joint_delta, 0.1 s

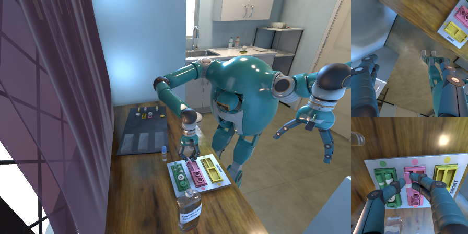R joints 99 34 -80 92 -99 76 109, 476 24 66, 4 8 -100, -88 48 0, 9, tips 0 -16 145, 12 8 147, -12 11 147. L joints 55 124 -24 120 -58 87 -61, 341 398 303, 0 0 -100, 0 -100 0, 126, tips 0 75 145, 12 -74 147, -12 -74 147. Torso joints 430. Base. Camera 935 433 689, -57 -63 -53, -73 68 -2

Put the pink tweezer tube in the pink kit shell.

R492481494480486486494491t500507498i500491496m500495498 L500500500500501500500500
